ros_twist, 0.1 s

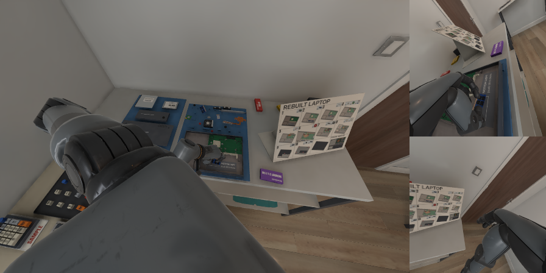R 581 -241 430, 0 0 -100, 100 0 0, 96, tips 17 -13 122, 29 106 123, 6 107 125, -18 107 121. L 325 235 43, 8 -2 -100, -96 28 -9, 7, tips 18 -30 108, 25 -62 109, 6 -43 75, -13 -40 66. Base. Head 48 55. Camera 99 54 662, 39 43 -82, 74 -68 0

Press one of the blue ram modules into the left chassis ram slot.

right_twist: {linear: {x: 0.000, y: 0.000, z: 0.000}, angular: {x: 0.00, y: 0.00, z: 0.00}}
right_gripper: {position: 0.096}
right_thumb: {thumb_x: 0.000, thumb_y: 0.000, thumb_z: 0.000}
right_index: {index_x: 0.000, index_y: 0.000, index_z: 0.000}
right_middle: {middle_x: 0.000, middle_y: 0.000, middle_z: 0.000}
right_ring: {ring_x: 0.000, ring_y: 0.000, ring_z: 0.000}
left_twist: {linear: {x: -0.020, y: -0.013, z: -0.010}, angular: {x: 0.04, y: 0.16, z: -0.97}}
left_gripper: {position: 0.007}
left_thumb: {thumb_x: 0.000, thumb_y: 0.000, thumb_z: 0.000}
left_index: {index_x: 0.000, index_y: 0.000, index_z: 0.000}
left_middle: {middle_x: 0.000, middle_y: 0.000, middle_z: 0.000}
left_ring: {ring_x: 0.000, ring_y: 0.000, ring_z: 0.000}
cmd_vel: {linear: {x: 0.000, y: 0.000}, angular: {z: 0.00}}
head: {pan: 0.00, tilt: 0.00}
